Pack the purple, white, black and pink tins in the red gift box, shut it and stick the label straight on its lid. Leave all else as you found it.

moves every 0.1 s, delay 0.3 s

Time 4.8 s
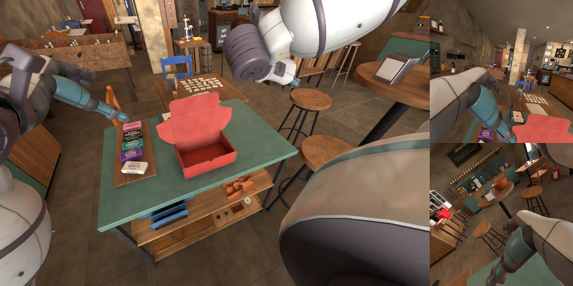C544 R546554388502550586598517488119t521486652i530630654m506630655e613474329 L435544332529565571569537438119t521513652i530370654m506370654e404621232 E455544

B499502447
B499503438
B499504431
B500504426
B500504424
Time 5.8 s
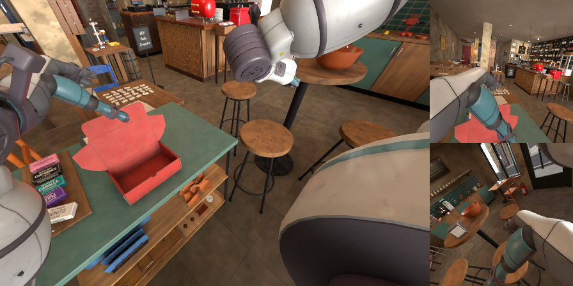C544 R546554388501550586598517488119t521486652i530630654m506630655e610474331 L435544332529565571569537438119t521513652i530370654m506370654e403620229 E455544

B500501469
B500501483
hold
hold
hold
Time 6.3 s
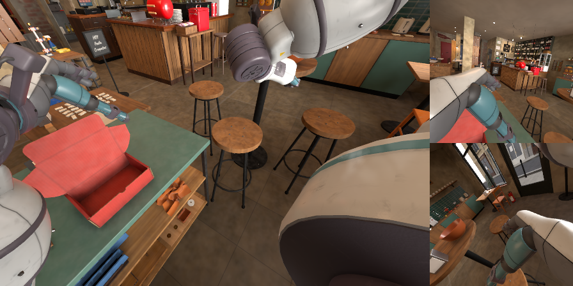C544 R546554388501550586598517489119t521486652i530630654m506630655e612474330 L435544332529565571569537438119t521513652i530370654m506370654e403620232 E455544

hold
hold
E501500
E514500
E540499
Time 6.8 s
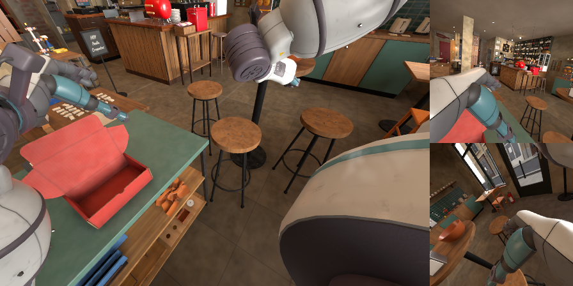C544 R546554388502550586598517488119t521486652i530630654m506630655e613474329 L435544332529565571569537438119t521513652i530370654m506370654e404620232 E455544

E574499
E607498
E630498
E642497
E639497
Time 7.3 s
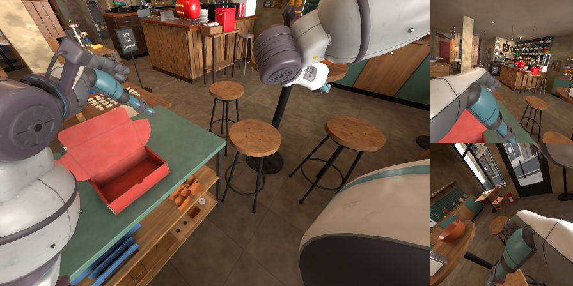C544 R575554376518550585594517470119t521486652i530630654m506630655e630474306 L456544342542565564556537426119t521513652i530370654m506370654e407621250 E465543

E624498
E595498
E559499
hold
hold
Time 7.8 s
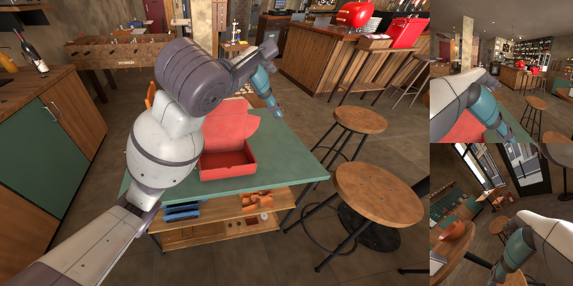C543 R655555291569550553552517416119t521486652i530630654m506630655e651474202 L542545343573565521494537407119t521513652i530370654m506370654e444621305 E506543

hold
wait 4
Li499500500m500506500
Li496500500m500535495
Li494500499m501565470
Li493500499m502560449
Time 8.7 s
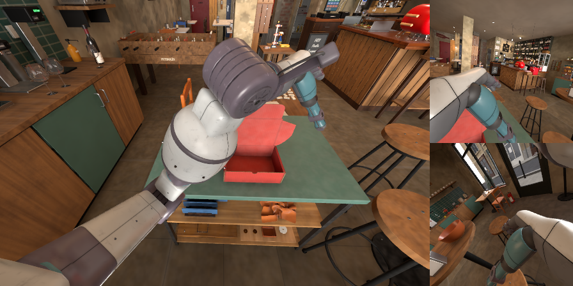C543 R662555267576550542539517409119t521486652i530630654m506630655e645474180 L559545335576565510481537409119t521513652i530370654m506370654e457621312 E515542

Lm503533449
Lm502510470
hold
hold
hold
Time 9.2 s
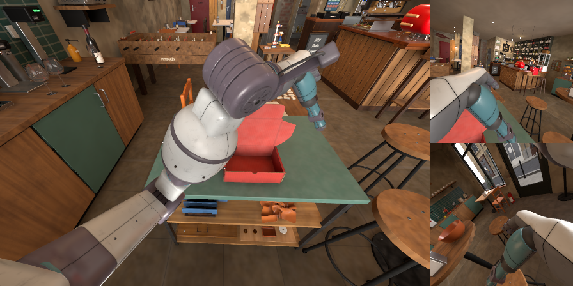C543 R662555267576550542539517409119t521486652i530630654m506630655e645474180 L559545335576565510481537409086t521514652i522371653m508443605e457621312 E515542

L498500501t500496501i500504501
Rt500503501i500497501m500496500 L491502506502501501500e480495507
Rt500507501i500493501m500493500 L481504513503502503500e465494509
Rt500510501i500490501m500490500 L469506521505503504500e456496505
Rt500510500i500490500m500490500 L460507526506503505500e450498500
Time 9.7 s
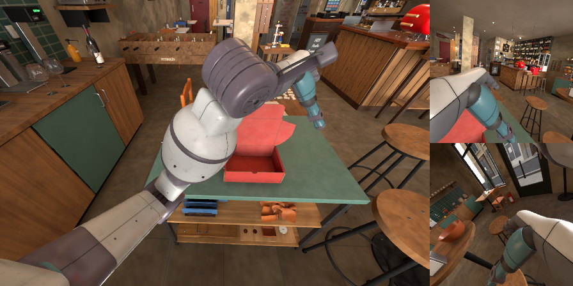C543 R662555267576550542539517409119t521486652i530630654m506630654e645474180 L558545335575565510481537409082t522511653i521373653m509445593e456621312 E515542

Rt500510500i500491500m500489500 L456508528507503506500
Rt500510500i500491500m500489500 L456508529507504506500
Rt500510500i500490500m500489500 L457509530507504507500
Rt500511500i500490500m500490500 L456509530507504507500
Rt500511500i500490500m500490500 L456509529508504506500
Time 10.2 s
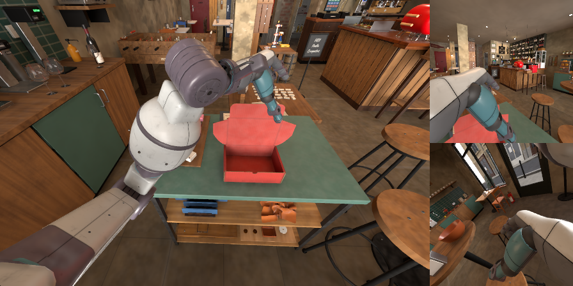C543 R662555267576550542539517410092t522502653i530614655m506614654e645474180 L539548348570570514472545415079t522510653i521374653m509445593e433619314 E515542

Rt500510500i500490500m500490500 L456509529508504506500
Rt500510500i500489500m500489500 L456509530507503506500
Rt500509500i500489500m500489500 L457509530507503506500
Rt500509500i500489500m500489500 L458511530507504507500
Rt500509500i500494500m500495500 L459513532508505508500
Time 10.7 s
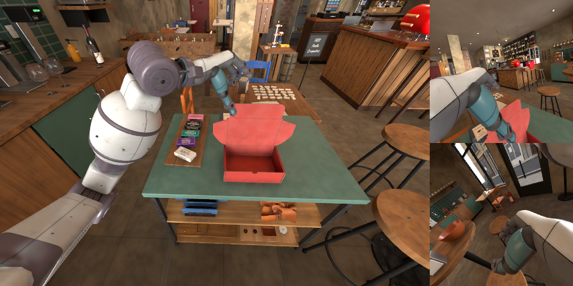C543 R662555267576550542539517410059t522518653i530597655m506597655e645474180 L516553364562576519460552424079t522510653i521374653m509445593e405616309 E515542

Rt500503500i500495500m500495500 L461515533508505508500
Rt500505499i500493499m500497499 L463517534507505508500
Rt499500500i500498500m500499500 L465519535507506509500
Rt500503500m500499500 L467521536508506509500e486492495
Rt501509498i500495498m500497499 L470524537508506509500
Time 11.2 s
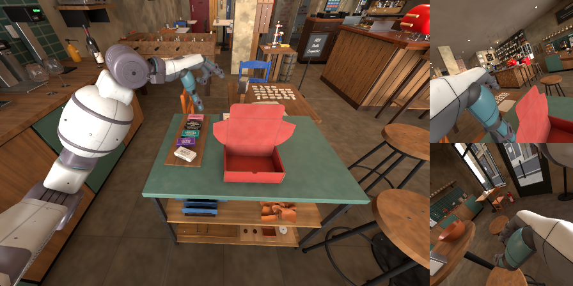C543 R662555267576550542539517410034t522530653i530584655m506584655e645474180 L493560381553581526447555436079t521510653i521374653m509445593e385610301 E515542

Rt500501500i500501500m500499500 L473526538508507510500
Rt500499500 L476527539508507511500
Rt499497501 L479529538507507512500
Rm500501500 L482531538507508512500
L484533539507508512500
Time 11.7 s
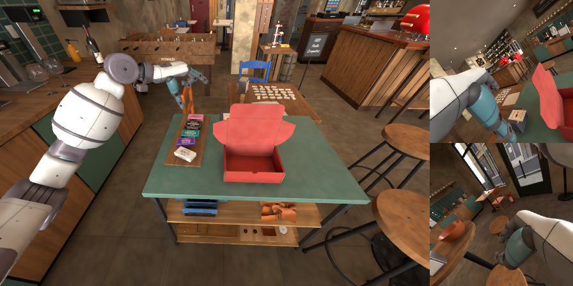C543 R662555267576550542539517409026t522535652i530581654m506582654e645474180 L476573401542585531430553452079t521510653i521374653m509445593e377605299 E515542

L488534540508508512500
L491535539507508513500
L494537538507508513500
L496537538507508513500
L499538537506508513500
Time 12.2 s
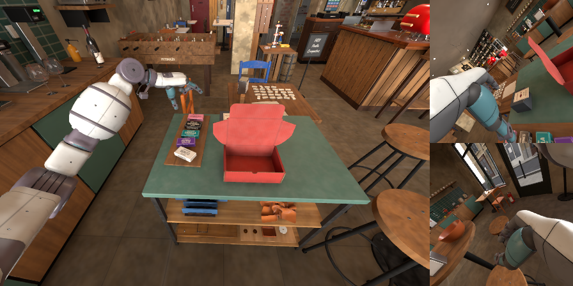C543 R662555267576550542539517409030t521533653i530583655m506583654e645474180 L467591422529588537414541470079t521510653i521374653m509445593e381601306 E515542

L501538536506508513500
L503539536506508514500
L504539536506508514500
L504538535506508513500
L503535532506507512500
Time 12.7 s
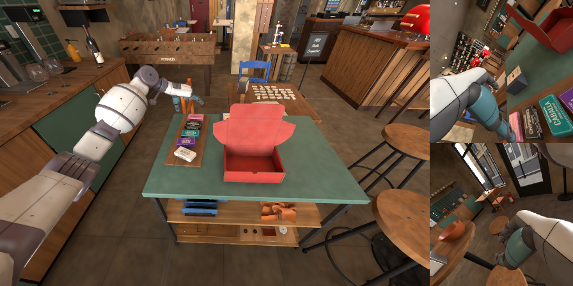C543 R662555267576550542539517409030t521533653i530583655m506583654e645474180 L465611442515589543403522488079t521510653i521374653m509445593e394598317 E515542

L503527525504506509500
L502518516503504507500
L501508508
hold
hold
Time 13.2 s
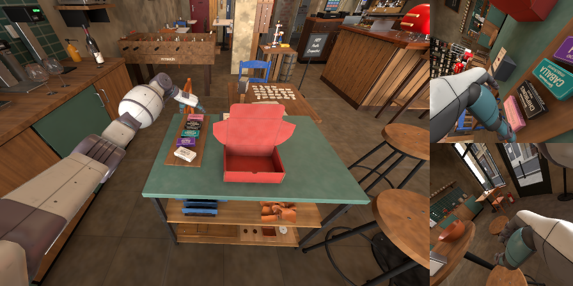C543 R662555267576550542539517409030t521533653i530583655m506583654e645474180 L465629458504587549400503503079t521510653i521374653m509445593e412591328 E515542

hold
L500501500
hold
hold
hold
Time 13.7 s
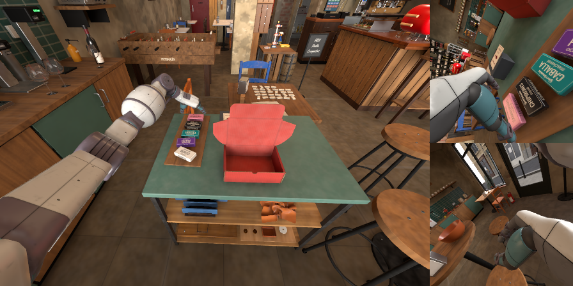C543 R662555267576550542539517409030t521533653i530583655m506583654e645474180 L466630459502586550400500504079t521510653i521374653m509445593e414590329 E515542

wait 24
L501509506500501500500
L501519512500502500500
L503525514500502500500
L502524515t500497500i500506501
L502522513t500494500i500509501
L501516510t500491500i500511501
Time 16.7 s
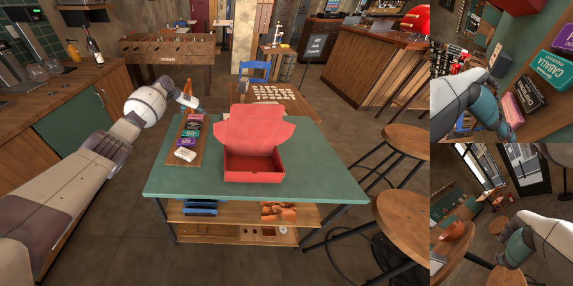C543 R662554267576550542539517409030t521533653i530583655m506583654e645474180 L466634462503587550400500505079t521510653i521374653m509445593e419588331 E515542

L500509505t500490500i500510500
Lt500490500i500499500
Lt500496501i500503501m500500499
Lt500492501i501511501m500500496
L500498500t500488501i501519501
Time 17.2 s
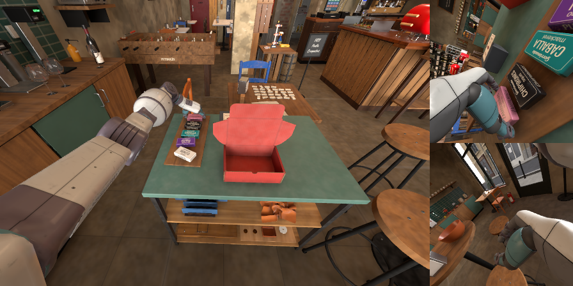C543 R662555267576550542539517409030t521533653i530583655m506583654e645474180 L467644467504586550400501506066t522502653i521385654m509445593e431580336 E515542

L500489499t500486501i501517501m500500496
L500476497t500483501i501516501m500500496
L499461492m500500496
L499455485m500500496
L498465473m500500496e458517483
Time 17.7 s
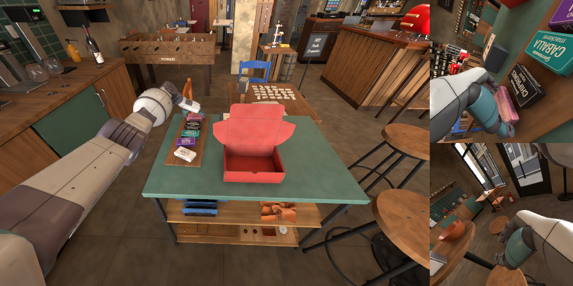C543 R662555267576550542539517409030t521533653i530583655m506583654e645474180 L467643467503586550400500506064t522500653i521386654m509445589e429581336 E515542

L498479461
L498491452m500500496
L498495447
L498498445
L498498444m500499498
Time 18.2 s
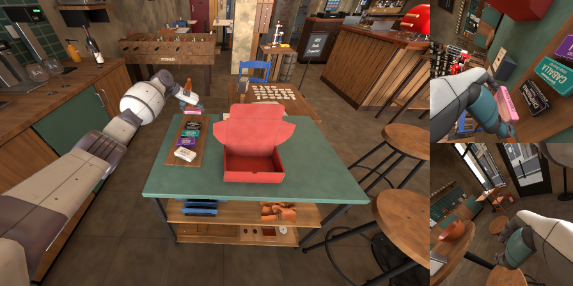C543 R662555267576550542539517409030t521533653i530583655m506583654e645474180 L466625456502586551400499506064t522500653i521386654m509445583e410590328 E515542

L498497444499500499500
L497498445
L497498445e462504468
L498498445499500500500
L499498445
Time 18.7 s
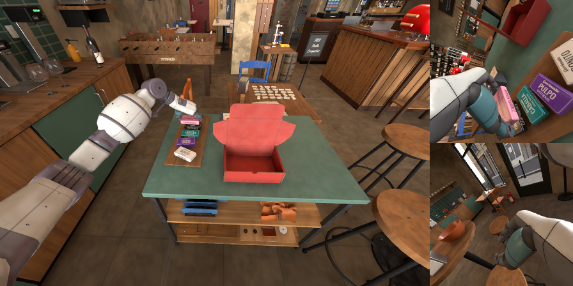C543 R662555267576550542539517409030t521533653i530583655m506583654e645474180 L465623427502586551400499505065t522500653i521386654m509444579e387602310 E515542

L500498445
L505497446499500499500
L512498448
L524499454
L536499462
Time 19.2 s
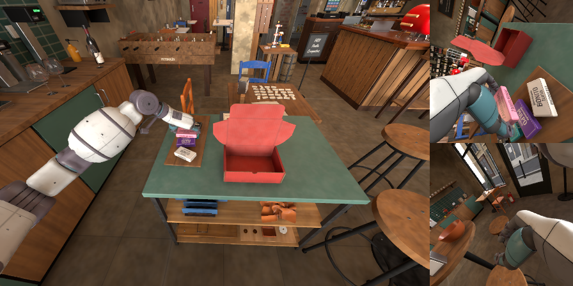C543 R663555267576550542539517409030t521533653i530583655m506583654e645474180 L465622398502586551400499505065t522500653i521386654m509444578e369603293 E515542

L546500474499499500500
L551500484
L554500492
L555500495
L555500497
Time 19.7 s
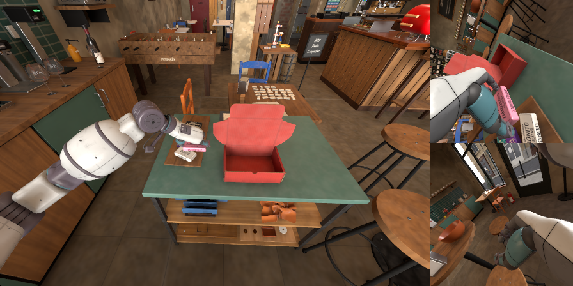C543 R662555267576550542539517409030t521533653i530583655m506583654e645474180 L480621376502586551400500504065t522500653i522386654m509444578e368606289 E515542

L555500497
L555500497e550516518
L556500497
L554500497
L550500497
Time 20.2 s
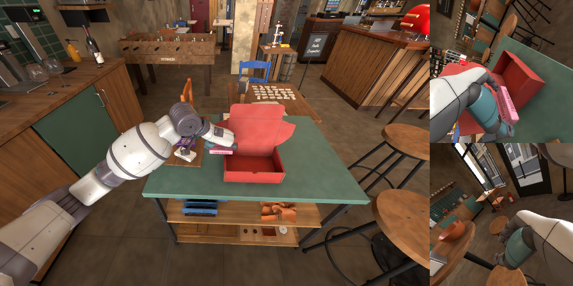C543 R662555267576550542539517409030t521533653i530583655m506583654e645474180 L509621373501587550400499503065t522500653i522386654m509444578e391615301 E515542

L541500497
L529500497
L516500499
hold
hold
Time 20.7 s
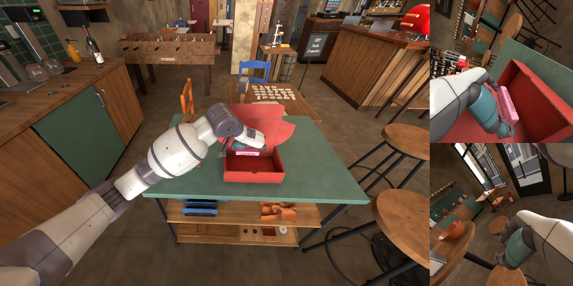C543 R662555267576550542539517409030t521533653i530583655m506583654e645474180 L536622372501587550400499503065t522500653i522386654m509444578e416620309 E515542

hold
hold
hold
L500509503
L500519506
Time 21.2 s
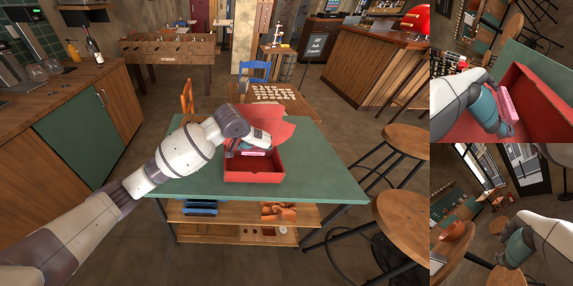C543 R662555267576550542539517409030t521533653i530583655m506583654e645474180 L540622371501587550400500503065t522500653i522386654m509444578e420621310 E515542

L500530510
L500534512
L500535511
L500531508
L500524505
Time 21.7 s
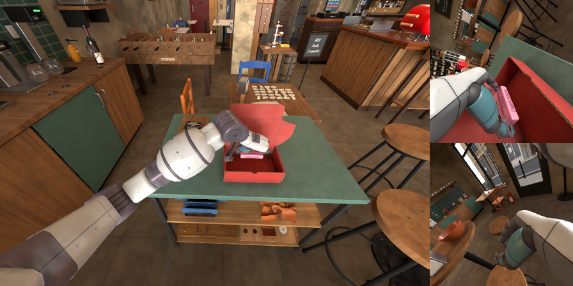C543 R662555267576550542539517409030t521533653i530583655m506583654e645474180 L540631375501587550400500503065t522500653i522386654m509444578e419622308 E515542

L500518503t500488501i500512501
L500511501t500496501i500504501
L500505500t500501500i500499500
hold
Li500499500
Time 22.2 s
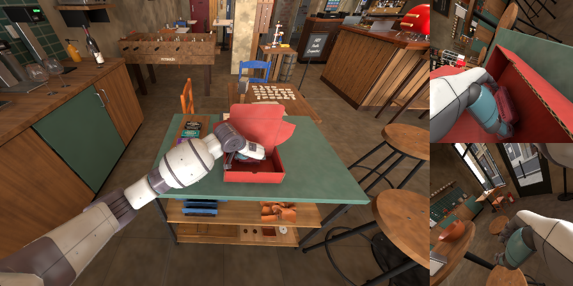C543 R662555267576550542539517409030t521533653i530583655m506583654e645474180 L540645378501587550400500504065t522501653i521385654m509444578e419626304 E515542

Lt500501500
Lt500503500i500497500
Lt500507500i500494500m500501504
Lt500508500i500492500m500502508
L500492495t500504500m500502509
L499482489m500500508
L499469483m500499506
L499460477
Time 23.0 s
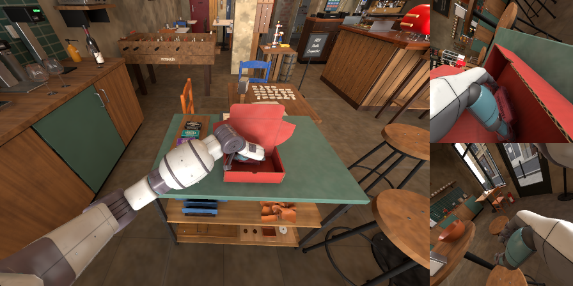C543 R662555267576550542539517409030t521533653i530583655m506583654e645474180 L540646378502586550400500504078t521510653i521376654m509445583e418627303 E515542

L492458476m500500502
L482462479
L466475490
L453489500499501500500
L446499506m500500501
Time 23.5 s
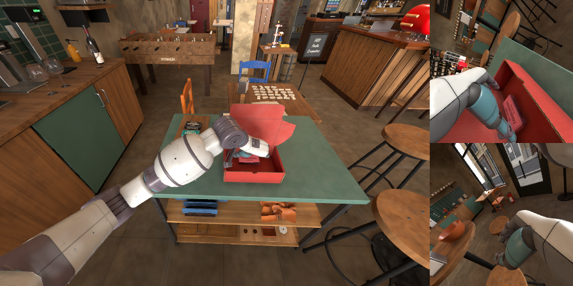C543 R662555267576550542539517409030t521533653i530583655m506583654e645474180 L539629369502586551400500504080t521510653i521374654m509445592e416624306 E515542

L444500507499501500500e452490483
L445500507
L446500507499501501500
L446500507
L445500507499501500500
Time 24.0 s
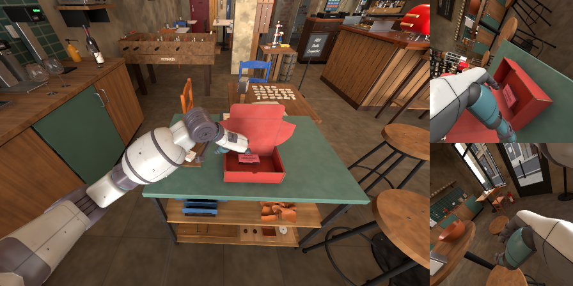C543 R663555267576550542539517410030t521533653i530583655m506583654e645474180 L515622367503587550400500505079t521510653i521374654m509446593e396619301 E515542

L446500508
L446500512499501500500
L450502519499501501500
L455503527499501501500
L465505537
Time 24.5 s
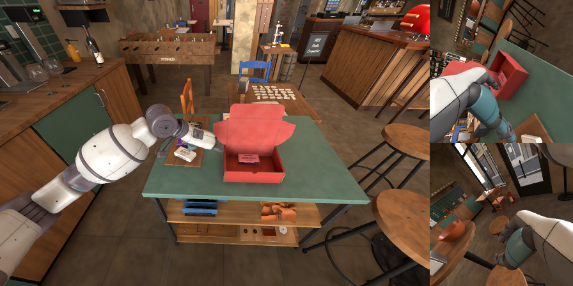C543 R663555267576550542539517410030t521533653i530583655m506583654e645474180 L486622371504587549400500507079t521510653i521374654m509446593e371608290 E515542

L474506546499501500500
L485506551
L494507553500501501500
L500508554500501501500
L502507554500501501500
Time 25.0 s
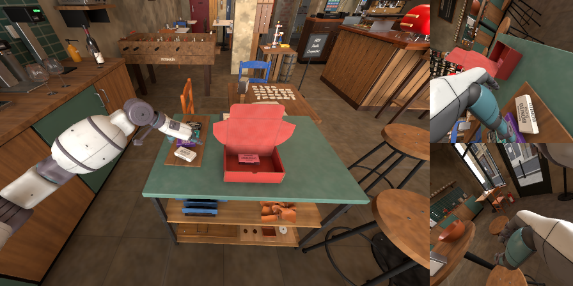C543 R662555267576550542539517409030t521533653i530583655m506583654e645474180 L464624387505588548400500509079t521510653i521374654m509446593e363601288 E515542

L503507554500501501500
L504507554
L503507552500500501500
L503507549500501501500
L503505539
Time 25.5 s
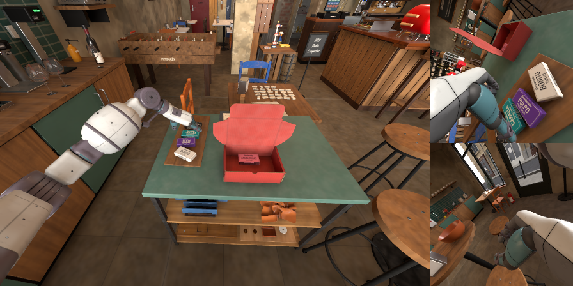C543 R662555267576550542539517409030t521533653i530583655m506583654e645474180 L463628416506589546401500512079t521510653i521374654m509446593e380602304 E515542

L503503527
L501501514
hold
hold
L500500500
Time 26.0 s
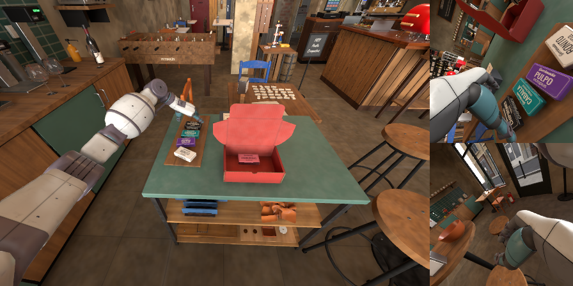C543 R662555267576550542539517409030t521533653i530583655m506583654e645474180 L464631438506589545401500513079t521510653i521374654m509446593e397598318 E515542

L500501501
L501509505
L502518511
L503523513500501500500
L503523512t500499500i500504501
